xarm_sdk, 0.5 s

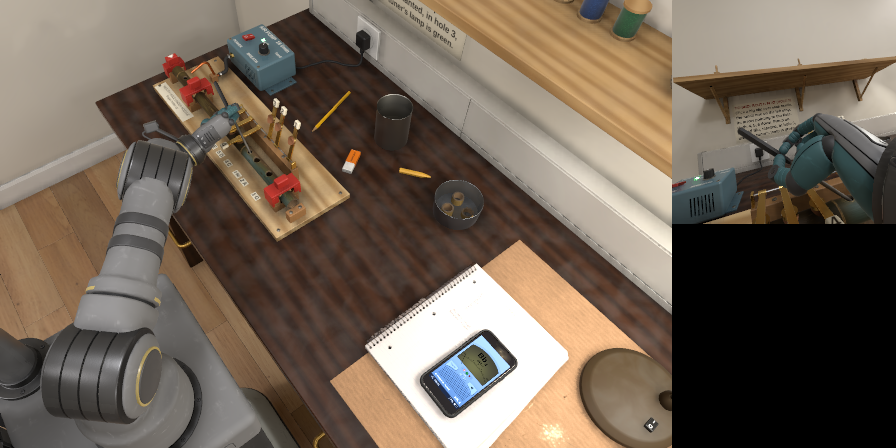R 461 479 111, 74 62 -27, 66 -56 51, 0, tips 16 30 90, 16 46 92, 5 38 52. Base. Camera 157 -303 884, 33 45 -83, 80 -60 0
arm.set_servo_cartesian([461.5, 479.2, 111.4, 118.2, -54.7, 106.5])
arm.set_gripper_position(0)
arm.move_thumb(15.9, 30.2, 90.4)
arm.move_index(16.1, 45.6, 92.1)
arm.move_middle(5.4, 37.8, 52.4)
base.move(0.0, 0.0, 0.0)

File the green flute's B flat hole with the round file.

arm.set_servo_cartesian([461.7, 475.0, 107.3, 118.3, -54.6, 106.3])
arm.set_gripper_position(1)
arm.move_thumb(16.8, 37.2, 87.3)
arm.move_index(17.1, 37.6, 87.1)
arm.move_middle(5.4, 37.9, 52.3)
